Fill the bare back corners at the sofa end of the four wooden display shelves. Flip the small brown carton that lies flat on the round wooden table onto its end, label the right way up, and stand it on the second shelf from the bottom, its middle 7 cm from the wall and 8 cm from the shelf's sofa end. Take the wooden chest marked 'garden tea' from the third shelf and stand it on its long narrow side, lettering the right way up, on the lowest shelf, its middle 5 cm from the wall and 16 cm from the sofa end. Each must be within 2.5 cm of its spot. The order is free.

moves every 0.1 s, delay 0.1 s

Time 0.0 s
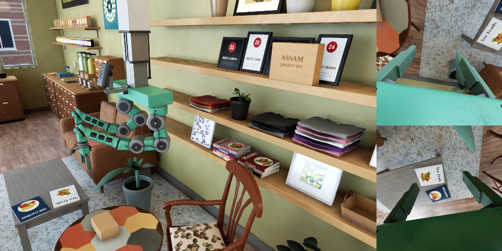C520 R287723748500600500561500421104e377691750 L328723657500600500439500579104e420682657

hold
R500497500 L500497500
R500491500e500491500 L500491500e500491500
R500482500e500483500 L500482500e500483500
R500474500e499476500 L500474500e499476500
R500473500e499475500 L500473500e499475500
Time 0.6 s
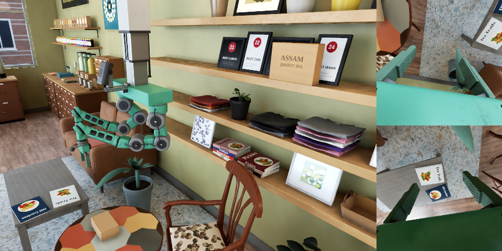C520 R287718748500600500561500421104e377687750 L328718657500600500439500579104e420679657

R500474500e500475500 L499474500e500475500
R500477500e500476500 L500477500e500476500
R500479500e500477500 L500479500e500477500
R500485500e501481500 L500485500e501481500
R500492500 L500492500
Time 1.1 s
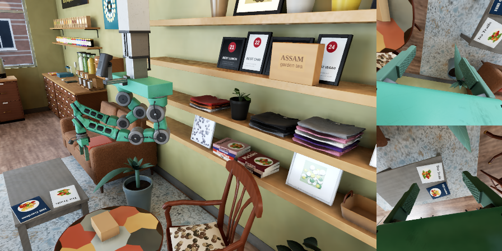C520 R287706748500600500561500421104e376675750 L328706657500600500439500579104e420667657

hold
hold
L500499500
hold
hold
B503503502
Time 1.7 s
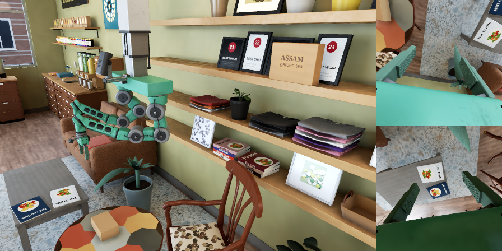C520 R287705748500600500561500421104e377672750 L328705657500600500439500579104e420664657

B510510507
B521520514
B530530520
B537538525
B541542528
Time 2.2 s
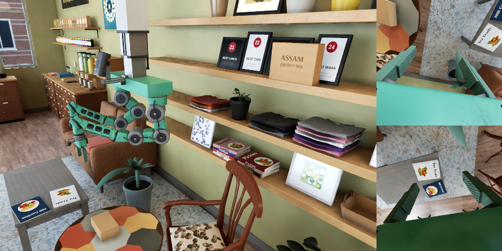C520 R284705733500600500564500423104e374672737 L328705643500600500436500577104e420664646

B544544530
B542542528
B538538526
B531532521
B523523516
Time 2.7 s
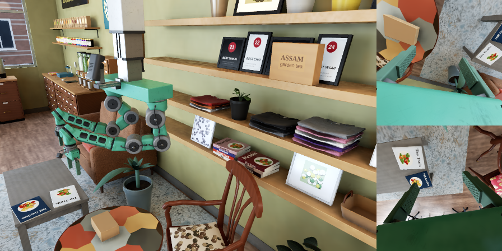C520 R279705687500600500572500430104e367672702 L332705602500600500428500570104e423664615

B513513509
hold
hold
hold
hold
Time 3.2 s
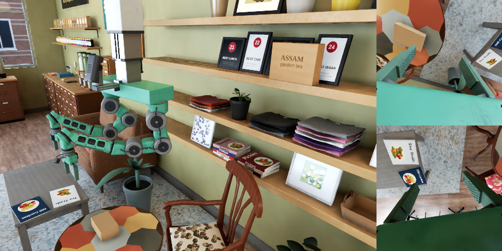C520 R278705674500600500574500432104e366672691 L334705591500600500426500568104e425664606

hold
hold
hold
R506504495500497502497 L506504497498504500500
R513510489500494505493 L512509493495508500493
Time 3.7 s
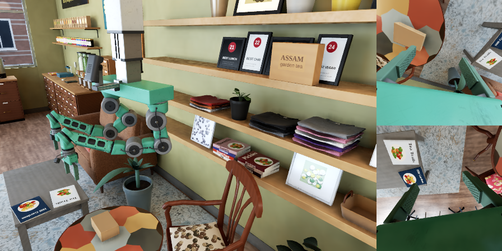C520 R278705674500600500574500433104e366672691 L334705591500600500427500568104e425664606

R523516483500490507500 L521516489492512501500
R527519480500488508488 L525520486490514501487
R529520477500487510500 L527522484490516501500
R530522476500486510489 L527521483489517501489
R532522474500486511500 L528521483489518501500
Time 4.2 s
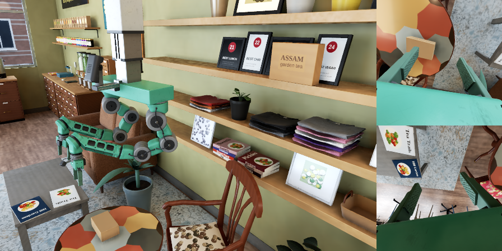C520 R290713665486599499584512447090e381681695 L345713584497599486444510582090e435672608

R532522475500486511494 L528522484488518501495
R532522474500485511500 L528522484488518500500
R532522474500485511494 L527521484488518500494
R531521474499485511500 L526520484489518501500
R532521474499485510494 L526521484489517501494
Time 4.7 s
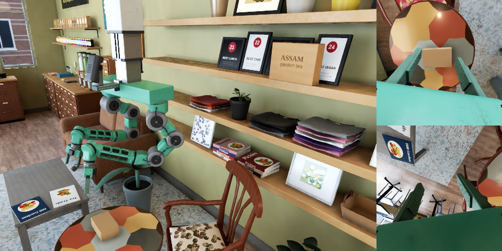C520 R306724652468595494591529470076e397683712 L359724576489594469471527592076e455682612

R532521473500485510500 L527522485489517501500
R532521473500485511494 L526521485488518501494
R532521473500485511500 L526521485488518501500
R533521473499486511494 L526521485489518501494
R533521472499485511500 L526521485489518501500
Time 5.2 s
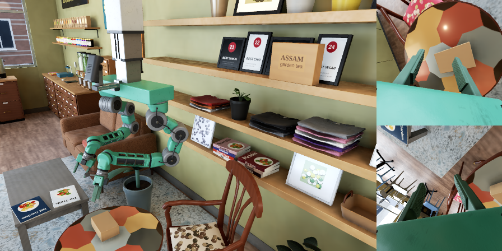C520 R322734639454587484589545493064e392679733 L372734569476587457498544590064e477685616

R533521472500485511494 L526520485488518501495
R534521472500485510500 L526520486488518501500
R534521472500485510494 L525521486489518501494
R534521472500485510500 L525521486489518502500
R534521472500485511494 L525520487489518502494
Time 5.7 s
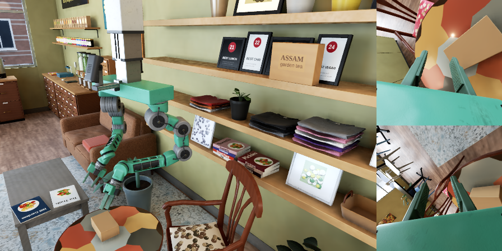C520 R338745625444578471578561514050e370682738 L385744562461578451523560577050e495681626

R532519474500486510500 L525519488489517501500
R530518476500487509495 L523518489489516501495
R526515479500489508500 L520516490490514501500
R523513482500490507500 L518513491492513501500
R520512484500491506497 L516512492492512501497
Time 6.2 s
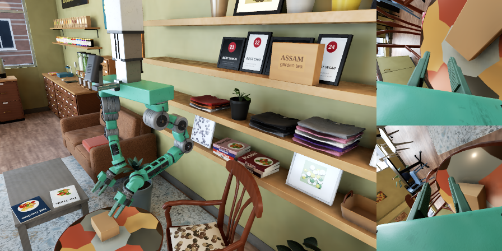C520 R353753614440568458562573529041e357689727 L396753557446569451540572557041e497677645

R519512485500492505500 L515512492492511501500
R519511485500492505500 L515513493493511500500
R517509486500493505500 L513510494494510500500
R513508489500494504500 L509507495495508501500
R508505494500496502500 L505503498497505501500
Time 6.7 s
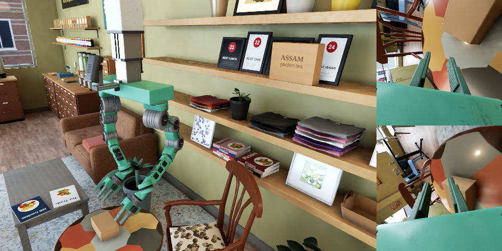C520 R362759606439562450550578536038e356693718 L403759553437563454548578541038e481679659

L502501499
Re499510502 Le502510504
R500500500 Le503509503
Le504510504
Le504509504
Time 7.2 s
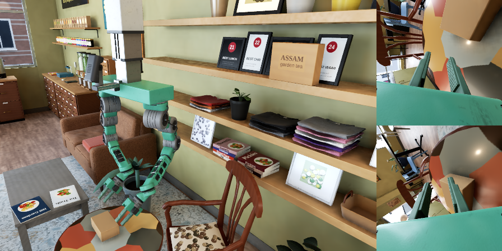C520 R364759605440561449549579538038e356696717 L404760552435561455548579538038e477680660

Le504509504
Le504509504
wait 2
R498510495 L495510500
R496520490 L490521499499500500500
R495531484 L486531498
